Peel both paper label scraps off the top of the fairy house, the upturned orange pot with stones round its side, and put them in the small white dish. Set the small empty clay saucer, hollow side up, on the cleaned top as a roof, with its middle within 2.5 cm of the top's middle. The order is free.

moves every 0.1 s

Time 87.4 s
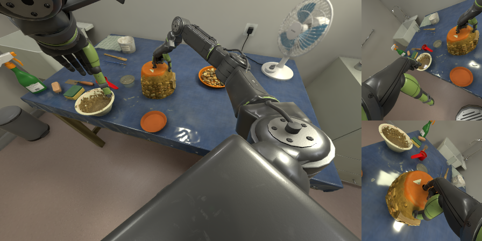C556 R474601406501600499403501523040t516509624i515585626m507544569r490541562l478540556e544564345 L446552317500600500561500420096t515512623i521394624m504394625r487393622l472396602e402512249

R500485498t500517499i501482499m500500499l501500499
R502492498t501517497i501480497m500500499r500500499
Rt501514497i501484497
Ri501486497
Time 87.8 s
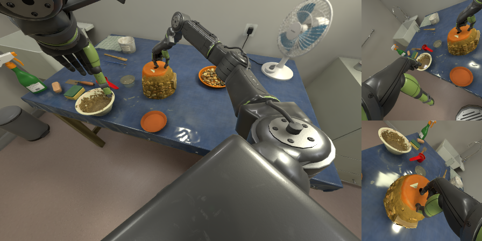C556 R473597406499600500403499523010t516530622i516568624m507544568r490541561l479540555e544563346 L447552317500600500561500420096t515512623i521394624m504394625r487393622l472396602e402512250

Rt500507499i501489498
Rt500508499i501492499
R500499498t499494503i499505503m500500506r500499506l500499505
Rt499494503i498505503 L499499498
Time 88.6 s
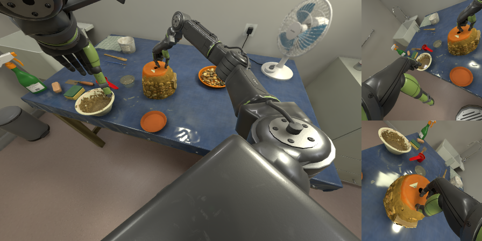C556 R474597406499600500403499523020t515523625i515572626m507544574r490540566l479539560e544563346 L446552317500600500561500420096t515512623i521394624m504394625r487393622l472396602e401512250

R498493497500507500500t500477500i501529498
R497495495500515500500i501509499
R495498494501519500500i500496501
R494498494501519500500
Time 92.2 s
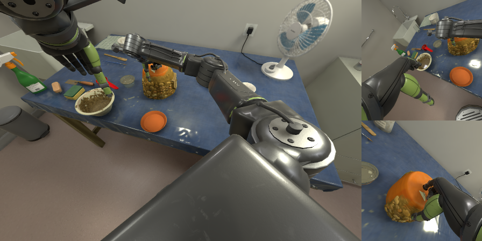C556 R461603396502600505526494596053t515500625i515594625m507544574r490540566l479539560e526566344 L447552317500600500561500420096t515512623i521394624m504394625r487393622l472396602e402512250

R500505497e500500500
Re498500500
hold
hold
R500498500t500510500i500489500
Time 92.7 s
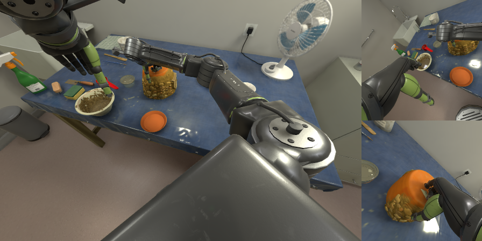C556 R461605396502600507526493596053t515500625i515594625m507544574r490540566l479539560e527566344 L447552317500600500561500420096t515512623i521394624m504394625r487393622l472396602e402512250

R500498501t500511500i500488500
R501499502t500510500i500501500
R501499502t500513500i501489500m500500499r500501498l500500499
R501498502t502529497i503473497m500500497r500500497l500500497
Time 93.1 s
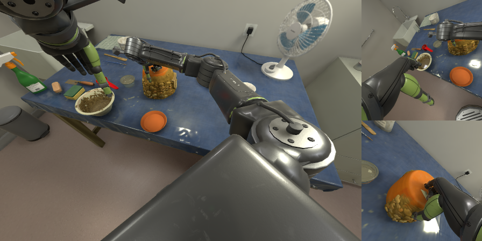C556 R461605397502600506526493596046t515505625i515588625m507544574r490540566l479539560e527566344 L447552318500600500561500420096t515512623i521394624m504394625r487393622l472396602e402512250

R501498502t503541493i504460492r500500497l501500497
Rt503542492i504464493m500500497r500500497l501501497
Rt503547489i504463491m500500497r500500497l501501497
Rm500500497r500500497
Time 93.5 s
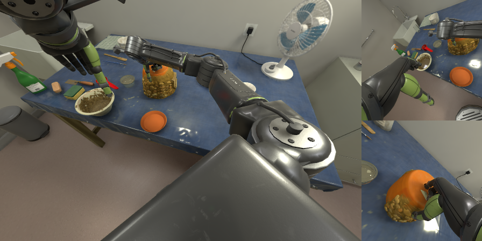C556 R461605398502600505527495596043t516505625i516582625m507544570r491540562l479540556e526566344 L447552318500600500561500420096t515512623i521394624m504394625r487393622l472396602e402512250

Rt502545490m500500497r500500497l500500498
hold
R499498498t502544490m500500497r500501497l500500498
hold
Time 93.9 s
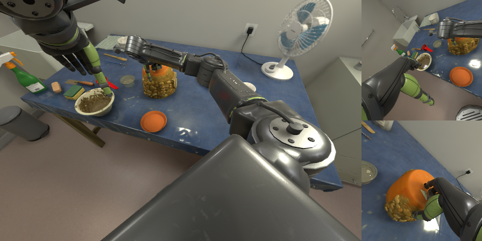C556 R462605398501600504527496596042t515506625i517583625m507544566r491540559l479540553e526566344 L447552317500600500561500420096t515512623i521394624m504394625r487393622l472396602e402512249

R499497497t503544490m500500497r499501498l500501498
R499496497
R499495498t504545489m500501498r499501499l500501499
R500493498
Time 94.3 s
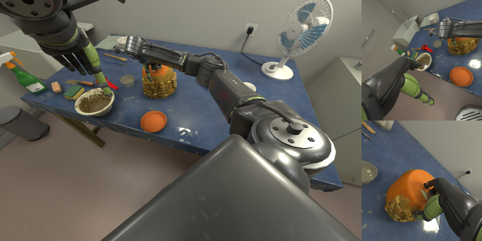C556 R462605397502600504527496596043t515506624i517582625m507544563r490542557l478541551e526566344 L447552317500600500561500420096t515512623i521394624m504394625r487393622l472396602e402512249

R500492498
R500491498t505545490r500502499l500501499
hold
hold
R500491498
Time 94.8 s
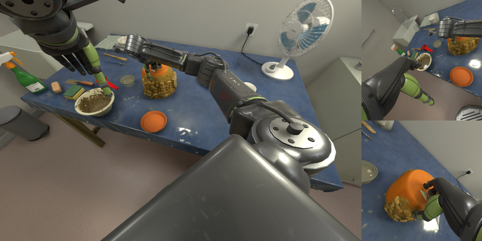C556 R462604397502600503526496596042t515506624i518582625m507545563r490543556l478542550e527565343 L447552317500600500561500420096t515512623i521394624m504394625r487393622l472396602e402511249

R500490498
R500489498
R500488498t506544490i501465491
Rt503542491i502464491
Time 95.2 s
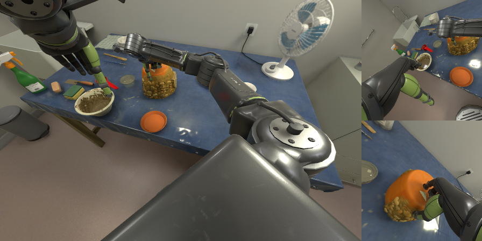C556 R462603397502600503526497596042t515506624i517581625m507545563r490543556l478542550e527565343 L447552317500600500561500420096t515512623i521394624m504394625r487393622l472396602e402511248

hold
Rt503541492i502466492
hold
R499491499t504541492i500465491
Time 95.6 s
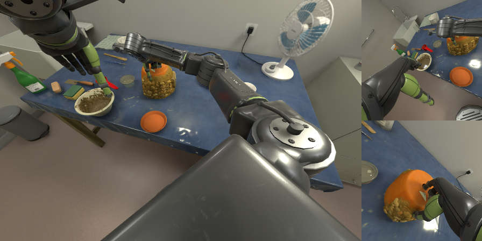C556 R462603397502600503526497596041t514506624i519581626m507545563r490543556l478542550e527565343 L447552317500600500561500420096t515512623i521394624m504394625r487393622l472396602e402511248

R500490499
R500489498
R500488498
R499488498
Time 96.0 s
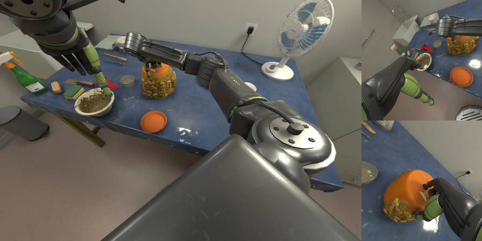C556 R462603397502600503527497596041t513506624i518581626m507545563r490543556l478542550e527565343 L447552317500600500561500420096t515512623i521394624m504394625r487393622l472396602e402511248

hold
Rt504535493i501468491
Rt504524496i501474494
R502508499t503517496i500488496
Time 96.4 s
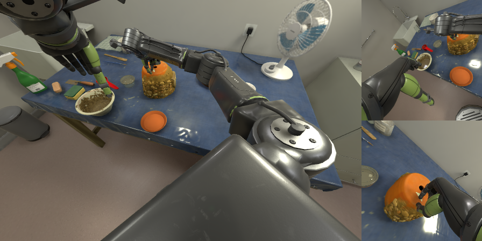C556 R461598398501600507526493596000t516535621i519552619m507545563r490543556l478542550e526564345 L447551317500600501561500420096t515512623i521394624m504394625r487393622l472396602e402512250

Rt499479504i497524506m500499508r500497507l501498507
R502505499500500499500t498472505
R502499498t498472503i497521504
R502498498t500494500i498517502m500500505r500500502
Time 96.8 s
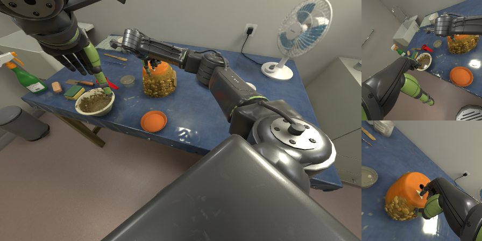C556 R461598398501600508526492596031t515512625i516573625m507544570r490540562l479540557e526563345 L447552318500600500561500420096t515512623i521394624m504394625r487393622l472396602e402512250

Rt500504500i499508501r500500502l500500502
Ri500501500r500500502
R500498498500500500500t500504500i500497500r500500502
R500493498r500500502l500499501
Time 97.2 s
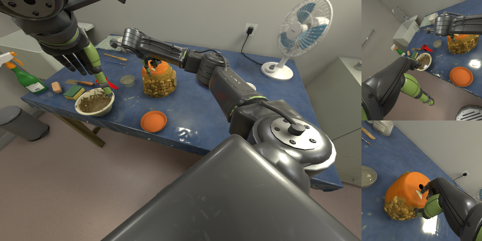C556 R461598398502600507526493596030t515516625i515579625m507543574r490540565l478540559e526563344 L447552317500600500561500420096t515512623i521394624m504394625r487393622l472396602e402512250

R500486499i500498500
R500486499
R500492498
hold
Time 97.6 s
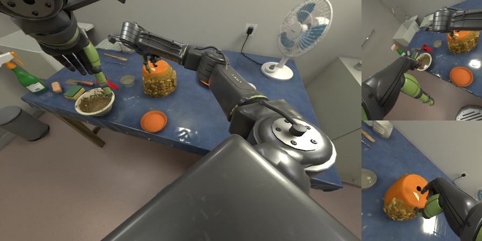C556 R461594398502600507526493596029t515517625i515577625m507543574r490540566l478539560e526561345 L447552317500600500561500420096t515512623i521394624m504394625r487393622l472396602e402512250

hold
hold
Rt500499500i500502501m499500502
Rt500492501i502510502m499501514
Rt500482501i504518501m498517537
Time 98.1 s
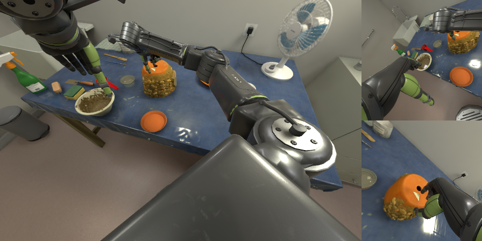C556 R461594398502600507526493596033t515515625i515581627m506543579r490540566l478539560e526561345 L447552317500600500561500420096t515512623i521394624m504394625r487393622l472396602e402512250

Rt500476499i506521499m498541546
Rt500480497i506517497m501552533
Ri505510497m502540512
Rm502525501
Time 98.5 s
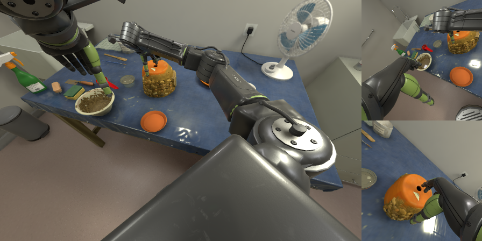C556 R461594398502600507526493596094t515490623i522604625m506594626r490540566l478539560e526561345 L447552317500600500561500420096t515512623i521394624m504394625r487393622l472396602e402512250

hold
Rt500502501i500500501m500501500
R499499501500495500500t500510501i500490501m500488500
R498499504500488500500t500509501
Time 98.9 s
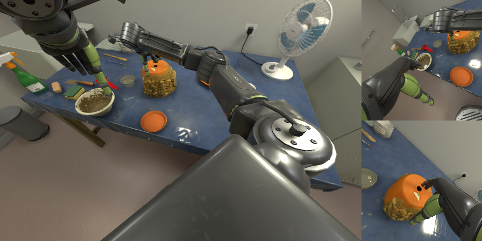C556 R461594398501600507524493597095t515491624i523602625m506600625r490540566l478539560e527561345 L447552317500600500561500420096t515512623i521394624m504394625r487393622l472396602e402512250

R498499507499484499500t500506501m500495500
R497499509499482499500i500496500m500498500
R496499511499482500500
R496500510499482500500t500499499
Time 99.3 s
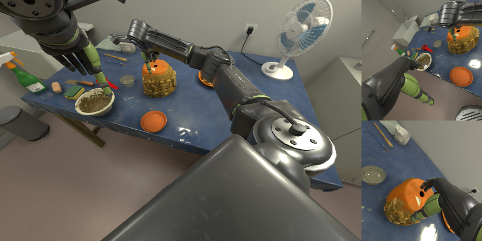C556 R460594403501600506498494600080t515498626i523593625m506593625r490540566l478539560e530561345 L447552317500600500561500420096t515512623i521394624m504394625r487393622l472396602e402512250

R496500510499482500500t500500499
R497500510499483500500t500502499
R497500510499483500500t500504500
R496499510500482500500t500501500i500498500m500498500
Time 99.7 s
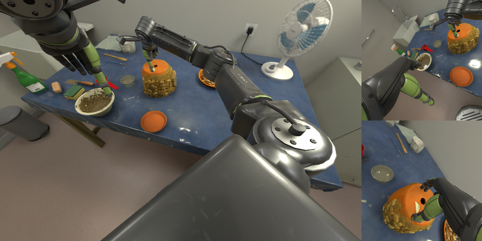C556 R458595407500600504472496596078t515499624i523593625m506593625r490540566l478539560e532561346 L447552317500600500561500420096t515512623i521394624m504394625r487393622l472396602e402512250

R496499510500482500500t500506501i500496501m500496500r500500498l501500499
R496500510499482500500t500501500i500500501m500501500r500499500l501500500
R496500510499482500500i500501500m500502500r500500501
R496500510499482499500r500500501
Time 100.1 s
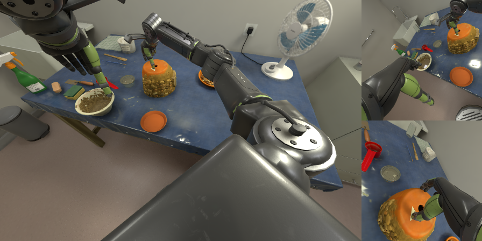C556 R456595412499600502447498585075t515502625i523592626m506592625r490540566l479539559e530561345 L447552317500600500561500420096t515512623i521394624m504394625r487393622l472396602e402512250

R497500510499483499500
R496499509499482500500
R497499508500482500500
R498499506500482499500
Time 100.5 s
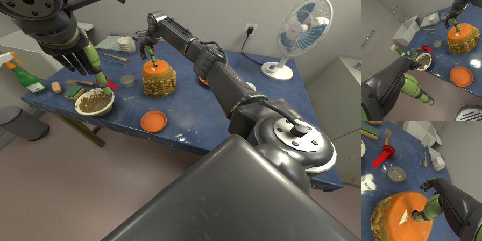C556 R455596417499600500427499568076t515501625i523592625m506592625r490540566l479539560e522558344 L447552317500600500561500420096t515512623i521394624m504394625r487393622l472396602e402512249

R499499503500487499500
R500499499500494500500
R501499498
hold
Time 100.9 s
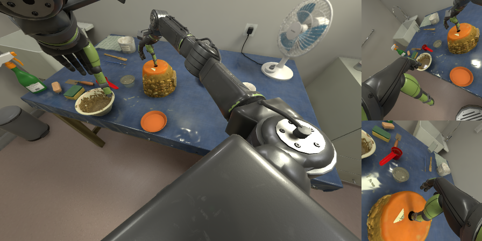C556 R455596419500600500419500559076t515501625i523592625m506592625r490540566l479539560e516555343 L447552317500600500561500420096t515512623i521394624m504394625r487393622l472396602e402512250

hold
hold
hold
hold
R501498496
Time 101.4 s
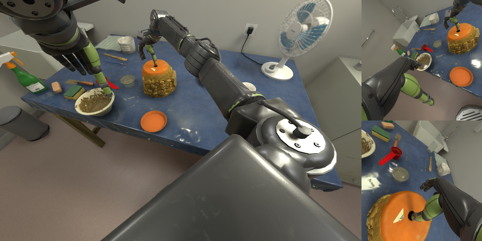C556 R454596419500600500419500559076t515501625i523592625m506592625r490540566l479539560e516555343 L447552317500600500561500420096t515512623i521394624m504394625r487393622l472396602e402512249

hold
R501499497
hold
hold
R498500497500496500500
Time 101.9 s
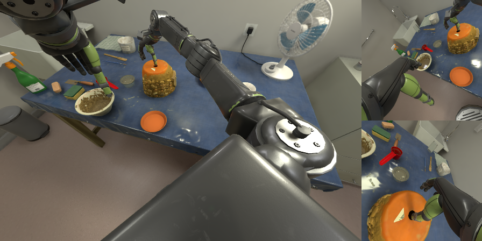C556 R455596418500600500419500559076t515501625i523592625m506592625r490540566l479539560e517555343 L447552317500600500561500420096t515512623i521394624m504394625r487393622l472396602e402512249

R497501497500492500500
R497502495500491500500e467479488
R498505494e481490492
R500508495e500506500
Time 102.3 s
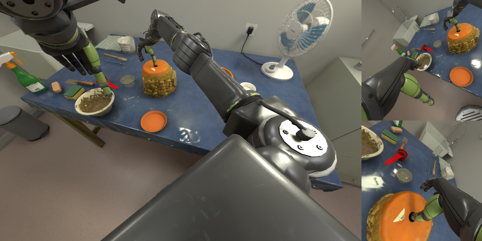C556 R453597418499600500414499551076t515501625i523592625m506592625r490540566l479539560e507549340 L447552317500600500561500420096t515512623i521394624m504394625r487393622l472396602e402512250

R502510497e505511503 L501499499
R502510497
R501509497
R501508496
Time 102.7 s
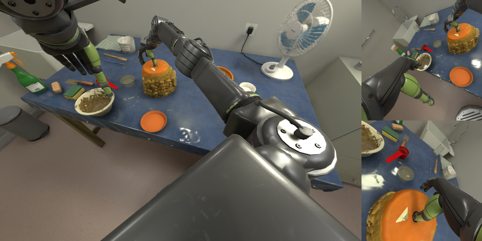C556 R453602418500600500414500551076t515501625i523592625m506592625r490540566l479539560e509553340 L447552317500600500561500420096t515512623i521394624m504394625r487393622l472396602e402512250

R500504496501499500500
hold
R502498497500500500500
R501498496
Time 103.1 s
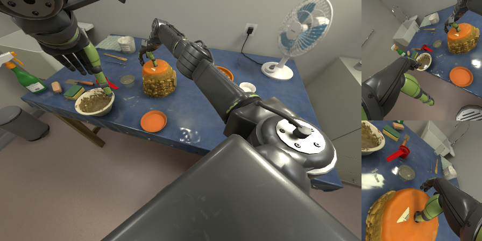C556 R453604418500600500414500550076t515501625i523592625m506592625r490540566l479539560e510554341 L447552317500600500561500420096t515512623i521394624m504394625r487393622l472396602e402512250

R500498496t500505500i500494500m500494500
R502498496500500499500t500511500i500488500m500488500e495496498
R503498497t500511500i500488500m500488500e493494497
R503497496500500499500t500510500i500495500m500501500
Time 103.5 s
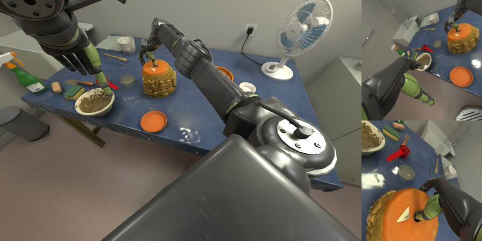C556 R453604418500600500413500550061t515509625i524583625m506586626r490540566l479539560e508553340 L447552317500600500561500420096t515512623i521394624m504394625r487393622l472396602e402512250

R504498495499500498500t500505500m500497499
R505498495t501520498i499490499m500488498r500500497l500500498
R504498495499500498500t502533493i498480497m500479495e503502501
Rt503536491i498478497m499478495r500500497l501500497
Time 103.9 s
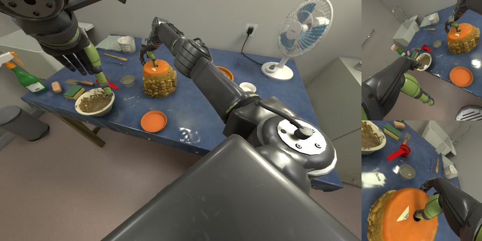C556 R454604417502600499413502550058t515512625i524584625m507586625r490540564l479539558e509553340 L447552317500600500561500420096t515512623i521394624m504394625r487393622l472396602e402512250

Rt503538490i498476496m499475494r500500497
Rm499476495r500500497l501501497
Rr500500497
R502497495r500500497l500500498
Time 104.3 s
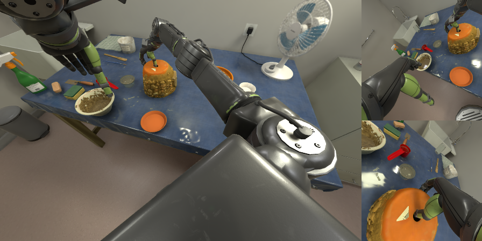C556 R454604417501600499413502550057t515512624i524583625m506585625r490540560l479540555e509553341 L447552317500600500561500420096t515512623i521394624m504394625r487393622l472396602e402512250

Rr500501497l500500498
hold
R502496495499501499500t502537491i498478497m500478496r500501498l500501498e508505503
R503494494500501499500e518511508
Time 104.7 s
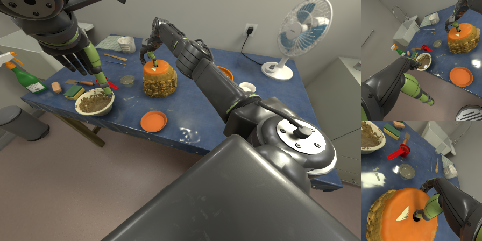C556 R455604418501600499414501550057t516512624i524583625m506585625r490541558l479540552e511555341 L447552317500600500561500420096t515512623i521394624m504394625r487393622l472396602e402512250

R505493493500500499500t501536491i498479497m500479495r499501499l500501499e521510507
R506492492500500500500e519506506
R508491491t501534492r500501499l500501499
R509490490500500500500r500502499
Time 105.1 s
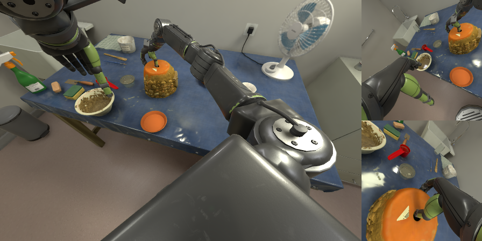C556 R457604415500600500414500550057t515513624i524583625m506586625r490542556l478541551e523560343 L447552317500600500561500420096t515512623i521394624m504394625r487393622l472396602e402511249

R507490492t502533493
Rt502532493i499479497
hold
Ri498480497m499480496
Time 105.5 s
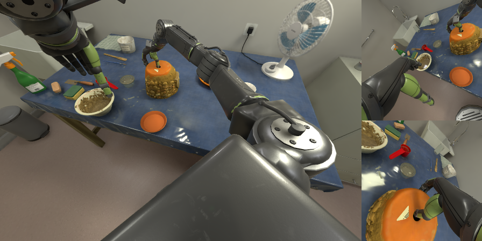C556 R458603414500600500414500550057t515512624i524582625m507585625r490543556l478542551e527562344 L447552317500600500561500420096t515512623i521394624m504394625r487393622l472396602e402511249

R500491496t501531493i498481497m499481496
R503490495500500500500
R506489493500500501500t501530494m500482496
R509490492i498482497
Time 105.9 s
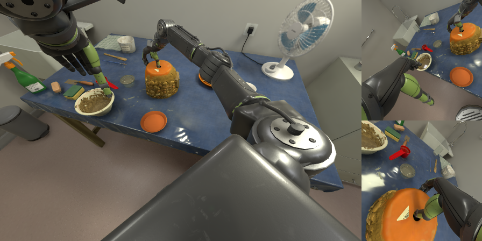C556 R459602413498600501413497550056t515512624i524582625m506585625r490543556l478542551e531563344 L447552317500600500561500421096t515512623i521394624m504394625r487393622l472396602e402511248

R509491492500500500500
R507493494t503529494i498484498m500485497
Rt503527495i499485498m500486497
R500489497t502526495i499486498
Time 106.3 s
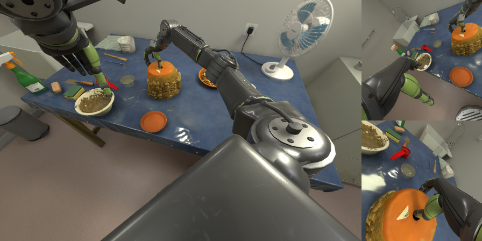C556 R462602412497600502413496550055t515512625i524582625m506583625r490543556l478542551e535564345 L447552317500600500561500420096t515512623i521394624m504394625r487393622l472396602e402511249

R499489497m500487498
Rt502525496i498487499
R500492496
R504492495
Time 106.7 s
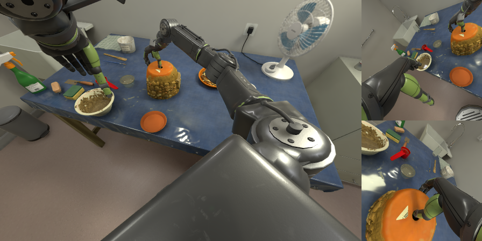C556 R461601412496600502413496550056t515511625i524581626m506583625r490543556l478542551e535564344 L447552317500600500561500420096t515512623i521394624m504394625r487393622l472396602e402512248

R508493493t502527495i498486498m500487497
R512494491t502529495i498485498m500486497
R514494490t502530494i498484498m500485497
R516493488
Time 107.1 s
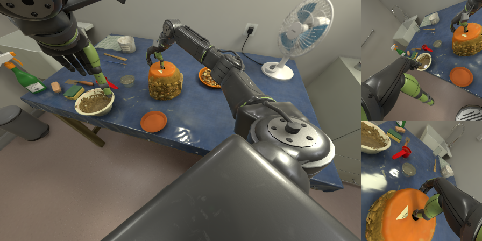C556 R466601410497600502413496550056t515511625i524582626m506583625r490543556l478542551e541565344 L447552317500600500561500420096t515512623i521394624m504394625r487393622l472396602e402511249

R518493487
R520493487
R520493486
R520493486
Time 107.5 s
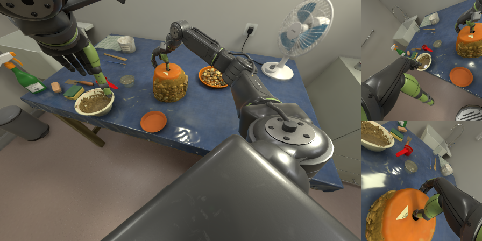C556 R474600405496600502413496550056t515511625i524582626m506583625r490543556l478542551e552567343 L447552317500600500561500420096t515512623i521394624m504394625r487393622l472396602e402512249

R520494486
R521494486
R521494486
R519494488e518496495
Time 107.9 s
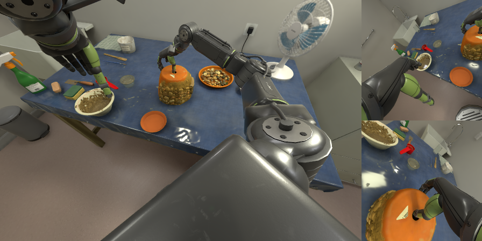C556 R482601400496600502413496550056t515511625i524582626m506583625r490543556l478542551e563568341 L447552317500600500561500420096t515512623i521394624m504394625r487393622l472396602e402512249

R516494489e515495496
R512493491e510496497
R508494493e506497498
R504493495
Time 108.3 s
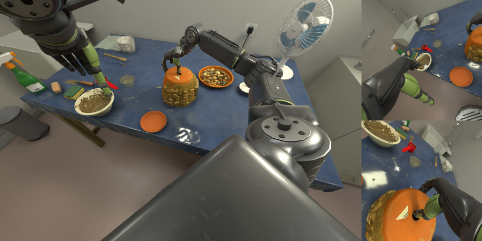C556 R487601397496600502413496550056t515511625i524582626m506583625r490543556l478542551e569566339 L446552317500600500561500420096t515512623i521394624m504394625r487393622l472396602e401512249

hold
hold
hold
R500493498499500498500
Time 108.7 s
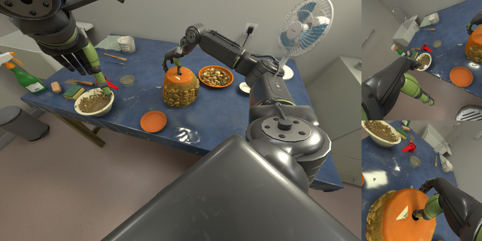C556 R488601397497600502413496550056t515511625i524582626m506583625r490543556l478542551e569566338 L446552317500600500561500420096t515512623i521394624m504394625r487393622l472396602e401512249

R501493498499501498500t501529494i499485498
R503493498499505498500
R505493499500510499500
R508493499500514499500
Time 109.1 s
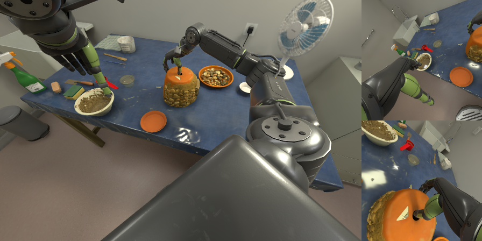C556 R489600397497600502417497556056t514511625i525581626m506583625r490543556l478542551e571566338 L446552317500600500561500420096t515512623i521394624m504394625r487393622l472396602e401512248

R509493499499517499500t503527495i498486498m499486497
R510493499499518498500
R510494499500519498500t505526495
R510494498500519499500t507526496
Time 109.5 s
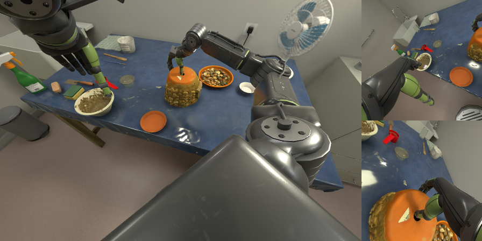C556 R493600398498600502434497575056t511511624i525581626m506584625r490543556l478542551e573565337 L446552317500600500561500420096t515512623i521394624m504394625r487393622l472396602e401512249

R511495498499519499500t508526496
R511495497499519499500t509526496
R511495497500519499500
R511495497500519500500t509528495m499485497
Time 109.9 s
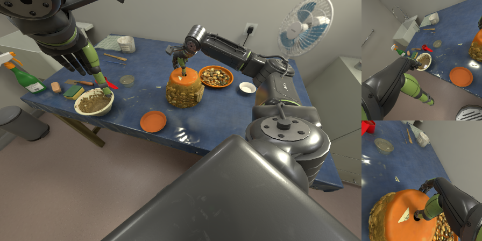C556 R498600398499600502457498590056t511511625i525581626m506583625r490543556l478542551e575565336 L446552317500600500561500420096t515512623i521394624m504394625r487393622l472396602e401512249

R511495496500519500500t509530494i498485497m499484496
R511494496500519499500t510530494i498484498
R512494496500520499500t510531494
R511495495500519500500
